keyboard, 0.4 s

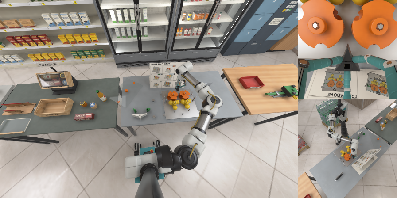R 323 907 655, 0 100 1, -91 0 41, 22, tips 0 -17 199, 15 9 199, -16 9 200. Base. Camera 1013, 0 88 48, 100 0 0

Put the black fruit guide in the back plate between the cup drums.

> f23 x15
